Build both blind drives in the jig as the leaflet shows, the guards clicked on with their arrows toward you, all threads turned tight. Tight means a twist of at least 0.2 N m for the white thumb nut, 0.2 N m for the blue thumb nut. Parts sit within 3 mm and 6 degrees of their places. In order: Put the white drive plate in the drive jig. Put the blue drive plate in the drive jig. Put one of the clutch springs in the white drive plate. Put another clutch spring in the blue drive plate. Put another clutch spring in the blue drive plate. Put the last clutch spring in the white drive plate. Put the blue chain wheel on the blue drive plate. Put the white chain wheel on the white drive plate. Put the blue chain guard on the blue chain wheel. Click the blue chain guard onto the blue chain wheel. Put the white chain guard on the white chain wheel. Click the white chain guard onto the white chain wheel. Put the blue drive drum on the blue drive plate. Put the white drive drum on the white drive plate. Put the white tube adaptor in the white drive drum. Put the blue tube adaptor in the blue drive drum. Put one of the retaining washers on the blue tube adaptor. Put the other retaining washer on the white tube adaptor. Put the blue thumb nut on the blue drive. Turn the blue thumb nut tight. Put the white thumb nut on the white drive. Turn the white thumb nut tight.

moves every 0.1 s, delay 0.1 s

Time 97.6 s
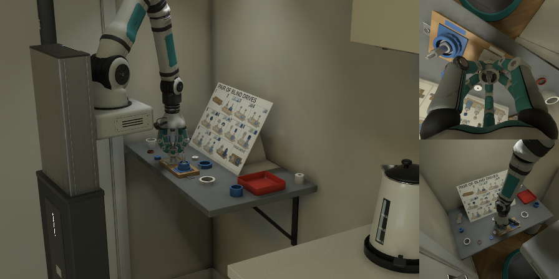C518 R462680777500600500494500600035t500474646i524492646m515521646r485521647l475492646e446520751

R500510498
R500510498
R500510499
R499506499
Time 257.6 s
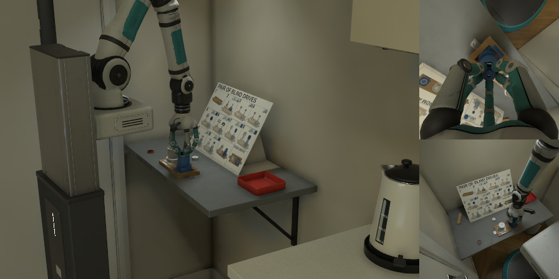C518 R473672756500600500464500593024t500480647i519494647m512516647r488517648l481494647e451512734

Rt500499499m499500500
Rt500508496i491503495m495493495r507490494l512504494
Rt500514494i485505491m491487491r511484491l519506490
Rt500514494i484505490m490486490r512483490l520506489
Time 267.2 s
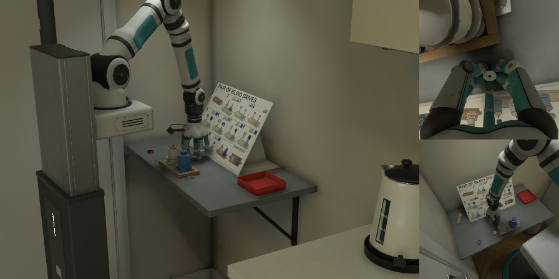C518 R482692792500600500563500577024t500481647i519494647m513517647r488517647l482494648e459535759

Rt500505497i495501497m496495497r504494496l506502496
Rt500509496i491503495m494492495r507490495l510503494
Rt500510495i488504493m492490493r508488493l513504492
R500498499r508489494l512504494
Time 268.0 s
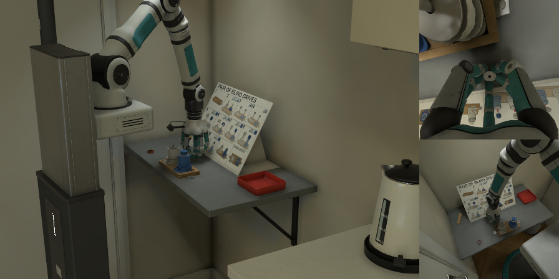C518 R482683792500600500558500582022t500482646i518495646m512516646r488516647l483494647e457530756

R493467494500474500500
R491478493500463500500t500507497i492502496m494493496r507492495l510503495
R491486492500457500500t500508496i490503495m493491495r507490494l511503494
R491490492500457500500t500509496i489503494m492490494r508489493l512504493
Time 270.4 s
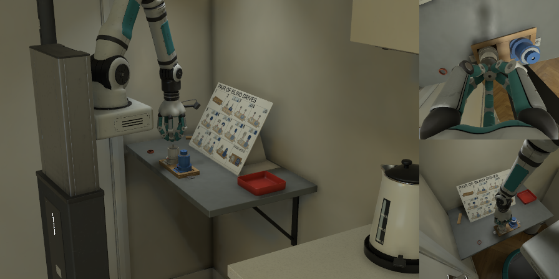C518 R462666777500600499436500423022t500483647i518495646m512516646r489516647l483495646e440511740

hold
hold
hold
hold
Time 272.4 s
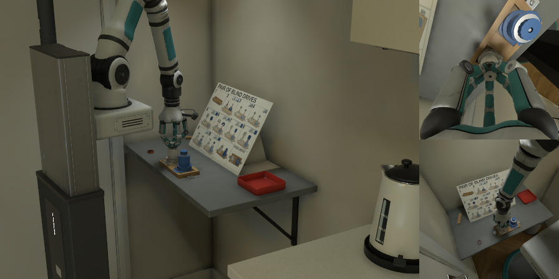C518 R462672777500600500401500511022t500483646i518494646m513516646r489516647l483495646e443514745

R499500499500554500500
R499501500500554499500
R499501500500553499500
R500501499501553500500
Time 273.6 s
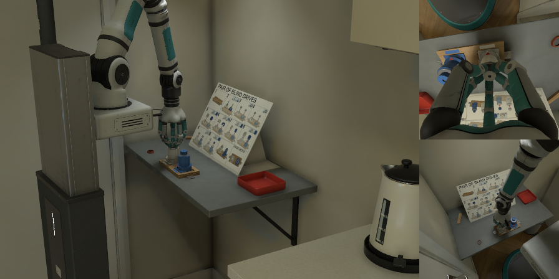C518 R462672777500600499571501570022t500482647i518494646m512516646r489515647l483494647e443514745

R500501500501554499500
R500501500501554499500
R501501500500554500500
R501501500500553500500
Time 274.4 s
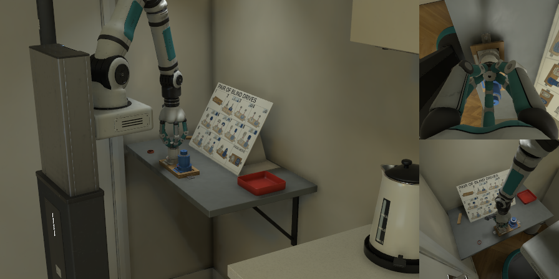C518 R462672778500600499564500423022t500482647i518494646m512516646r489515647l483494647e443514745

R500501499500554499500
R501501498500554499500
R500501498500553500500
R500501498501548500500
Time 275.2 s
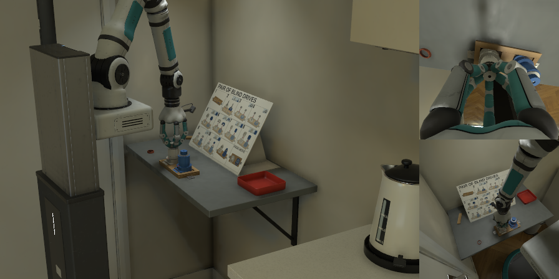C518 R462672778500600500474500403022t500482646i518494646m512516646r489516647l483494647e443514745

Rt500506497i493503496m494494496r506493495l509502495
Rt500502499i498501499m498498499r502498499l503501499
Rt500499500i500499500m501500500r500501500l499500500
Ri501500500m500501500
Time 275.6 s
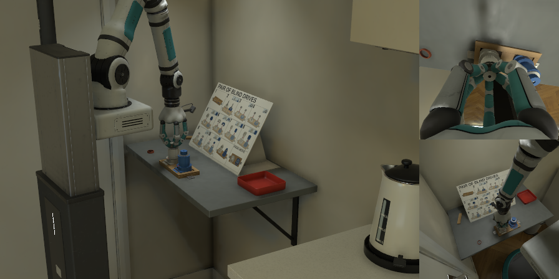C518 R462672778500600500474500403024t500481647i519494646m513517646r488516647l482494647e443514745

Rt500499500i501500500m500501500r500501500l499500500
Rt500499500i501500500m500501500r500501500l499500500
Rt500497500i503499500m502503500r498503500l497499500
Rt500494500i505498500m503504500r497504500l494498500
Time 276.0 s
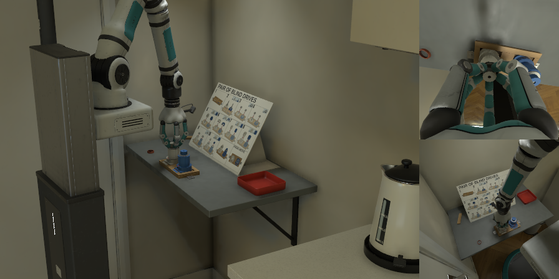C518 R462672777500600500474500403028t500479647i521494646m514518646r487518647l480493647e443515745

Ri504499500l495499499
Rt500497499i502499500m501502500r499501499
R500499499500495500500m500500501l499500500
R500499499500476500500t500501500m499499500
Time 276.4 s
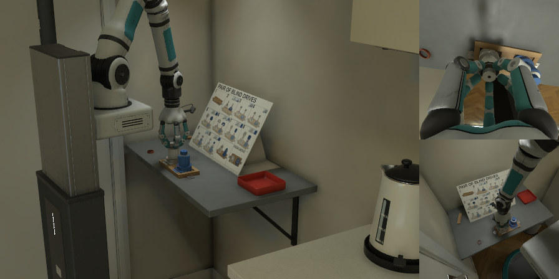C518 R462672777500600500477500403035t500475646i524492646m515521646r486520646l476492646e443515745

R499499499500458500500
R499499499500450500500r500500501
R500499499500448500500
R500499499500448500500
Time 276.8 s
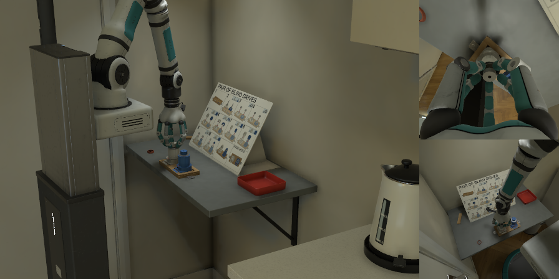C518 R462672778500600499543499410034t500475647i524492646m515520646r485520647l476492647e443515745

R500499498500448500500
R500499498500448500500
R500499498500448501500
R500499499500448501500
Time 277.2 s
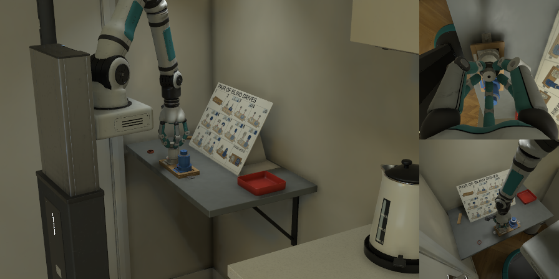C518 R462672777500600499597500474033t500475647i524492646m515520646r486520647l476492647e443515745

R500499499500448500500
R500499499501448500500
R499499498500448500500
R500499498500448500500
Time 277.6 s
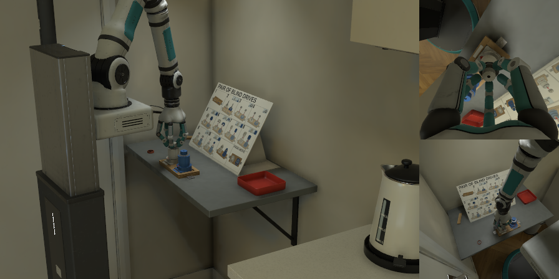C518 R462672777500600500592500540033t500475647i524492646m515520646r486520647l476492647e443514745

R500499499500448500500
R500499499500448500500
R499499499500448500500
R499499498500448500500
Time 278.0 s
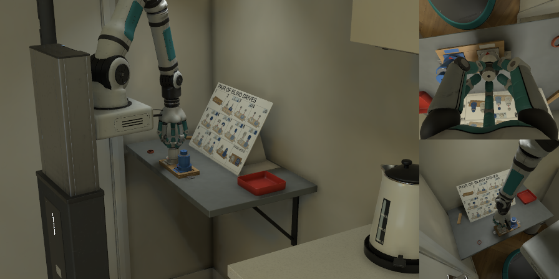C518 R462672777500600500538500593033t500475647i524492646m515520646r486520647l476492647e443514745

R500499498500448500500
R500499498500448500500
R500499499500448500500
R500499499500448500500
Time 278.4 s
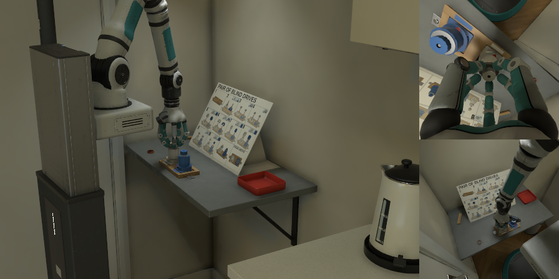C518 R462672777500600500463500593033t500475647i524492646m515520646r486520647l476492647e443514745

R500499499500448500500
R499499498500448500500
R499499498500448500500
R500499498500448500500
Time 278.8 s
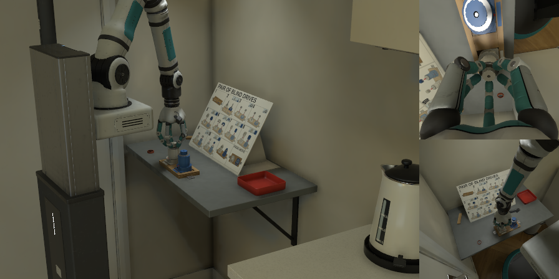C518 R462672777500600500405500532033t500475647i524492646m515520646r486520647l476492647e443514745

R500499499500447500500
R500499499500447500500
R500499499500446500500
R500499498500446500500
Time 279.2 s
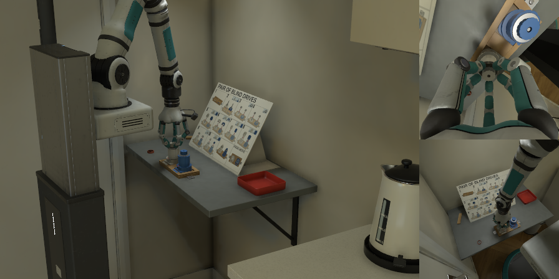C518 R462672777500600500407500464033t500475647i524492646m515520646r486520647l476492647e443514745

R500499498500456500500
R500499499500476500500
hold
R499499499
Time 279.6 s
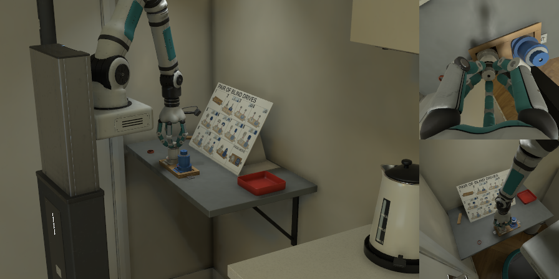C518 R462672777500600499429500430033t500475647i524492646m515520646r486520647l476492647e443514745

hold
hold
Rt500502500i499500500m499499500r501498500l502500500
Rt500505500i496501500m497496500r503495500l505501500
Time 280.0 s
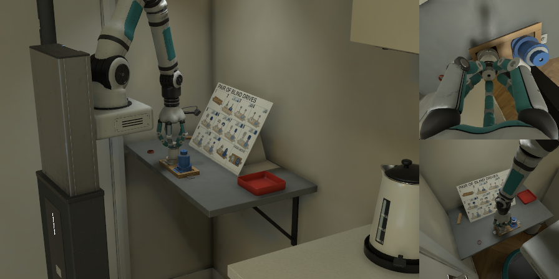C518 R462672777500600499429500430033t500476647i523492646m515520646r486520647l476492647e443514745

Rt500505500r504495500
Rt500505500i495502500m497496500r504495499l505502500
R500499498t500500499i495502500m497496500r504495499l505502500
Ri495502500m498498500r501499499l505502500
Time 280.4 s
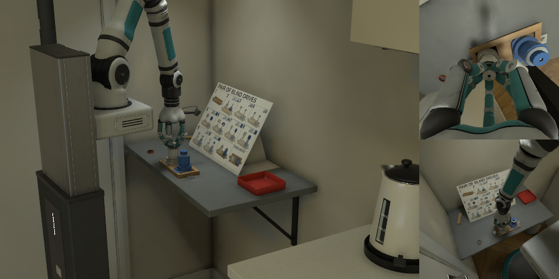C518 R462672777500600499429500430024t500479647i519494647m512516647r489516648l481494647e443514745

Rt500503499i498501499m499498499r502497498l502501499
Rt500507498i494502496m496495496r505494496l507502496
Rt500510497i489504494m493491494r508489494l511504493
Rt500510495i488504493m492489493r509488492l513504492
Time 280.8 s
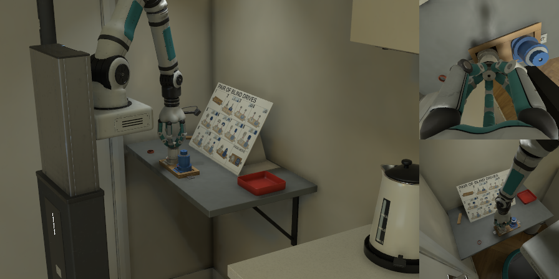C518 R462672777500600499429500430022t500481647i518494647m511516647r489515647l482494647e443514745

R500499499501502500500l512504493
R500499499501520500500
R500499499500540500500r508489493
R499499499500550500500t500508496i491504495m493492494r507490494l510502495
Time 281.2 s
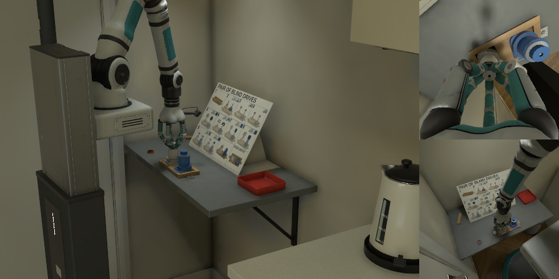C518 R462672777500600500412500453022t500481646i518494646m512515646r490515647l482495646e443514745

R499499499500553500500t500509496i490504494m492491494r507489493l511502494
R500499498500553500500i489505494m491491494r508488493
R500499498500553500500
R500499499500553500500
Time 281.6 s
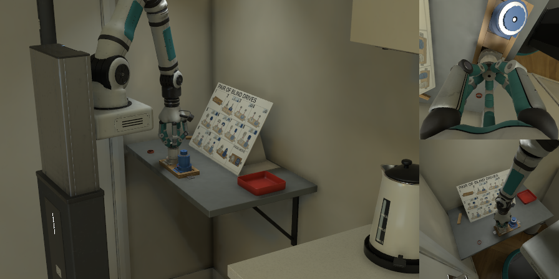C518 R462672777500600500404500529022t500481647i518494646m512515646r489515647l482495646e443514745

R499499499500553500500
R499499499500553500500
R500499498500553500500
R500499499500553500500
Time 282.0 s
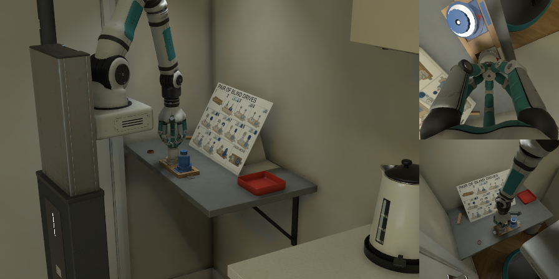C518 R462672777500600500452500588022t500481647i518494646m511515646r489515647l482495646e443514745

R500499499500553500500
R500499499500553500500
R500499498500553500500t500510495i490505495
R499499498500553499500
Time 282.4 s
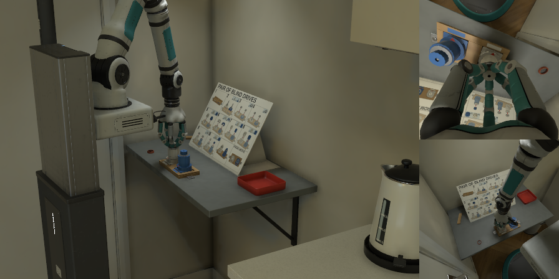C518 R462672777500600499528501596022t500481647i518494646m511515646r489515647l482495646e443514745

R499499499500553499500
R500499499500553500500
R500499499501553500500
R500499498501553500500
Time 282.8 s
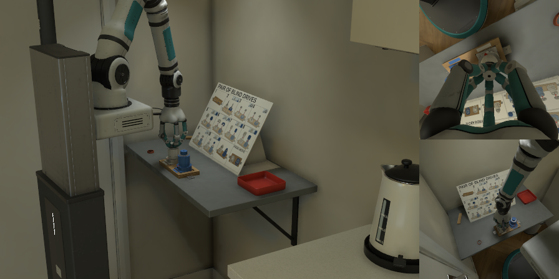C518 R462672777500600500592500539022t500481647i518494646m511516646r489515647l482495646e443514745

R500499499500553500500
R500499499500553500500t500510494l511502495
R500499499500553500500
R500499499500553500500
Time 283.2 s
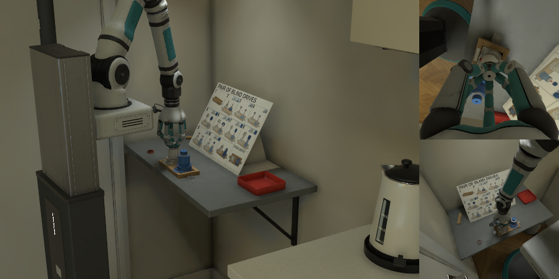C518 R462672777500600500596500472022t500481646i518494646m511516646r489515647l482495647e443514745

R500499498500553500500
R500499498500553499500
R499499499500553499500
R499499499500552500500
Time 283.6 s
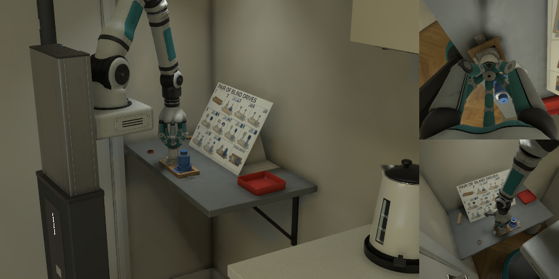C518 R462672777500600499549499413022t500481646i518495646m511516646r489515647l482495647e443514745

R500499499501552500500m491491494r509488492
R500499498501553500500
R500499498500550500500
R500499498500532500500
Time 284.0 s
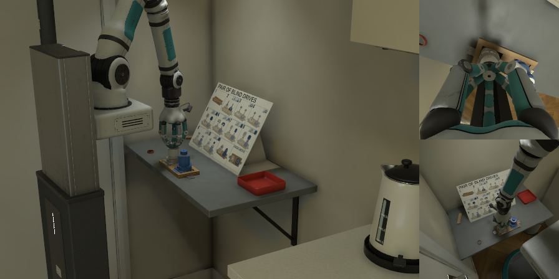C518 R462672777500600500475500403022t500481646i518495646m511516646r489515647l482495647e443514745

hold
hold
hold
R499499499t500506497i495502497m495495497r505494496l505501497
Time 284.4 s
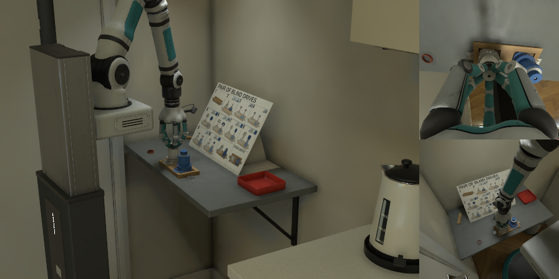C518 R462672777500600500465500406022t500481646i518495646m511516646r489515647l482494647e443514745

Rt500501500i499500500m500499500r501500500l500501500
Rt500499500i501500500m500501500r500501500l499500500
Ri501500500m500501500r500501500
Rt500499499m500501499r499501499l499499499
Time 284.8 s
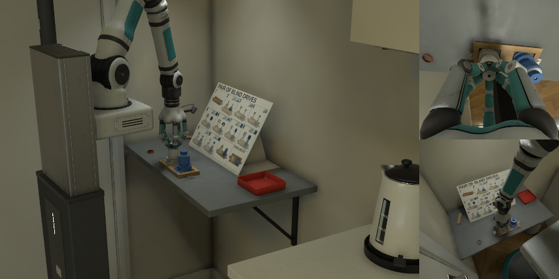C518 R462672777500600500466500406025t500479646i520494647m512517647r488517647l481494647e443514745

Ri501500499m501501499
Rt500496500i504499500m502504500r497503500l496499500
Rt500496500i505499500m502503500r498503500
Rt500497500i503499500l497499500
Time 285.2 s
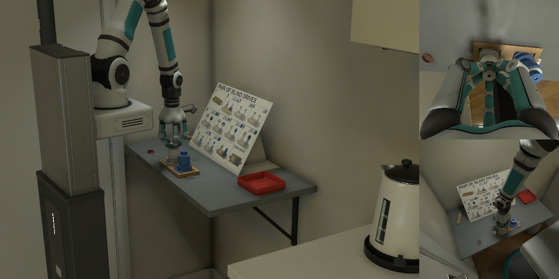C518 R462672777500600500466500406031t500476646i522493646m514520646r486519647l478493647e443514745

Rr499502500l498499500
R500499499500489500500
R500499499500468500500
R500499499500453500500t500500501
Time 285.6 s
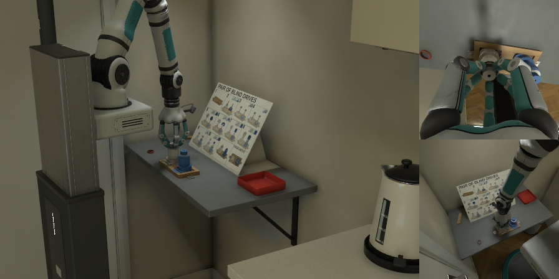C518 R462672777500600500495500400034t500475646i523493646m514520646r485520647l476492647e443514745

R500499498500448500500
R500499498500447500500
R500499499500447500500
R500499499500447500500
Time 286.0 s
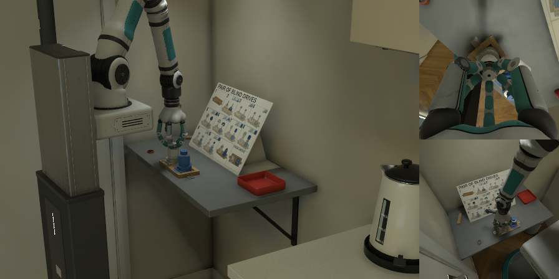C518 R462672777500600500559500420034t500475647i523493646m514520646r485521647l476492647e443514745

R500499499500447500500
R500499499500447501500
R500499499500447501500
R500499499500447500500
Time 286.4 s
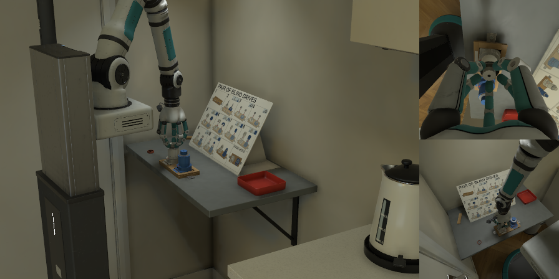C518 R462672777500600499599500485034t500475647i523493646m514520646r485521647l476492647e443514745

R499499499501447500500
R499499498500447500500
R500499498500448500500
R500499499500447500500
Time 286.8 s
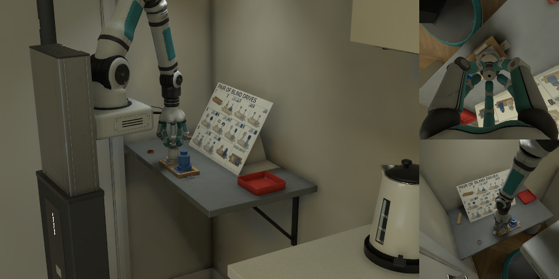C518 R462672777500600500581500559034t500475647i523493646m514520646r485521647l476492647e443514745

R500499499500447500500
R500499499500447500500
R500499498500447500500
R500499498500447500500
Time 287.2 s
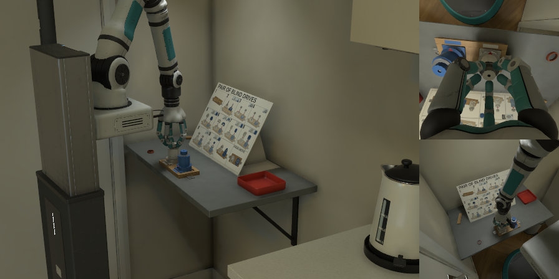C518 R462672777500600500516500599034t500475647i523493646m514520646r485521647l476492647e443514745

R499499499500447500500
R499499499500448500500
R500499499500448500500
R500500498500447500500
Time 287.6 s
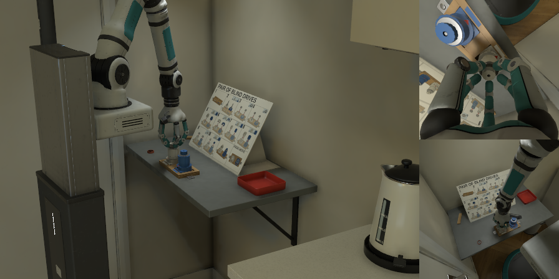C518 R462672777500600500442500581034t500475647i523493646m514520646r485521647l476492647e443514744

R500500498500447500500
R500499499500447500500
R500499499500447500500
R500499499500447500500
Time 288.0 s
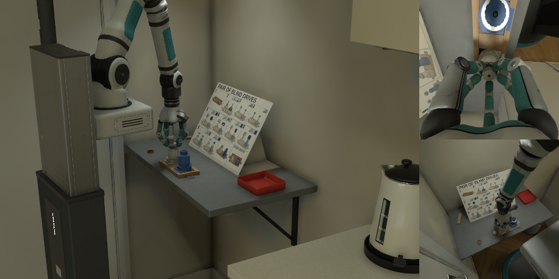C518 R462672777500600500401500517034t500475647i523493646m514520646r485521647l476492647e443514745

R499499498500447500500
R500499499500447500500
R500499499500448500500
R500499499500461500500
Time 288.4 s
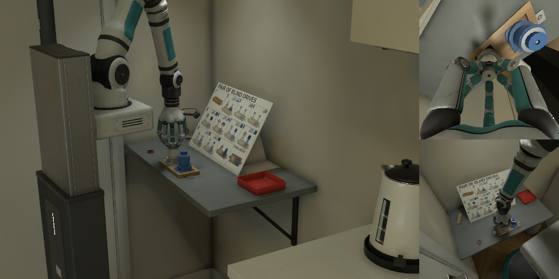C518 R462672777500600500418500443034t500475647i523493646m514520646r485521647l476492647e443514745

R499499498500481500500
hold
R500499499
Rt500501500r500499500
Rt500505500i497501500m498497500r502496500l504501500
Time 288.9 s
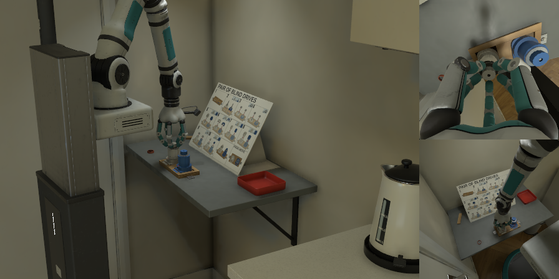C518 R462672777500600500429500430034t500475647i523493646m514520646r485521647l476492647e443514745

Rt500506500i496501500m498496500r503495500l505501500
Rt500506500i496501500m498496500r504495500
Ri496501500m497496500r504495500l505502500
Rt500500499i496501500m497496500r502497499l505502500
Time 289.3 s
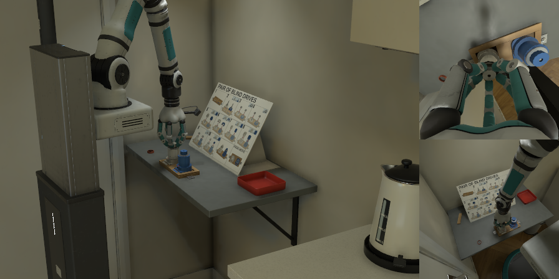C518 R462672777500600500429500430025t500480648i520494646m513517647r488517647l480493647e443514745

Ri495501500m499500500r501499499l505502500
Rt500505498i497501498m498497498r504495497l503501498
Rt500509497i493502496m495494496r507492495l508503495
Rt500512495i489504493m492490493r509488492l512504492
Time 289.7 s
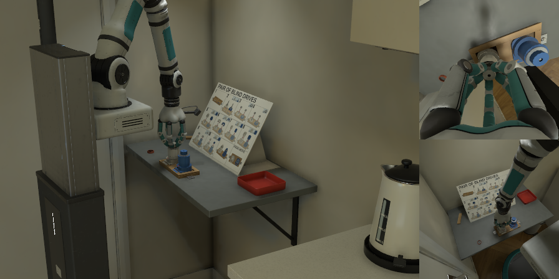C518 R462672777500600500429500430022t500481647i519494646m512516647r489516647l482494647e443514745

Ri488504493m492490493l512504493
R500499498501514500500r509488493
R500499498501535500500
R499499498500548500500t500507497i492502496m495493496r506492495l508502496
R499499499500552500500t500508496m494492495r507490494l509502495
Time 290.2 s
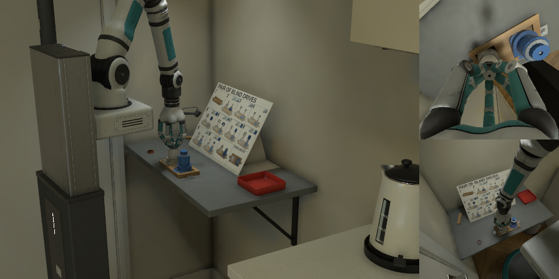C518 R462672777500600500410500457022t500482647i518494646m512515646r489515647l483495646e443514744

R499499499500553500500t500509496i490503495m493491495r508489494l510503495
R500499498500553500500t500510495i489504494m491490494r508488493l511503494
R500499499500553500500
R500499499500553500500
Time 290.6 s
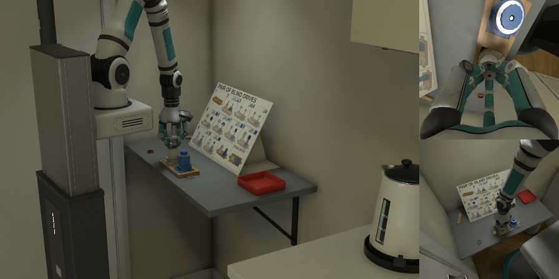C518 R462672777500600500405500532022t500482647i518494646m512515647r489515647l483495646e443514744

R500499499500553500500
R500499499500553500500
R499499499500553500500
R499499499500553500500
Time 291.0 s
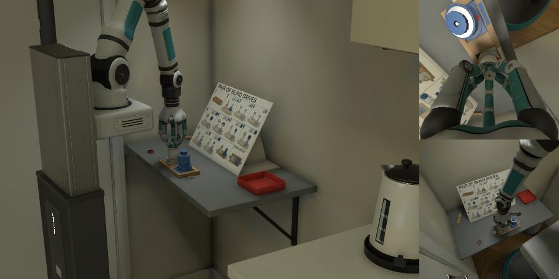C518 R462672777500600499465501594021t500482647i518494646m512515647r489515647l483494646e443514745

R500499498500553500500
R500500498500553500500
R500500499500553500500
R500499499500553499500
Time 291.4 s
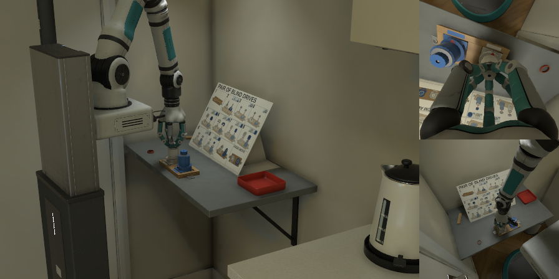C518 R462672777500600499532501595021t500482647i518494646m512515647r489515647l483494646e443514745

R499499499500553499500
R499499499501553500500
R500499499501553500500
R500499498500553500500
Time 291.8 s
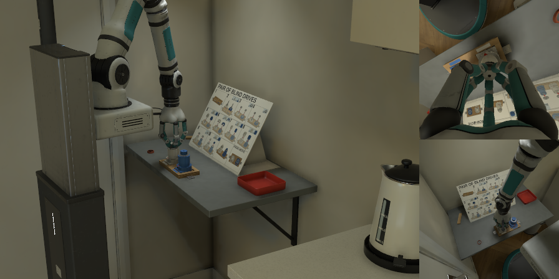C518 R462672777500600500589500545021t500482647i518494646m512515647r489515647l483494646e443514745

R500499499500553500500
R500499499500553500500
R500499499500553500500
R500499499500553500500
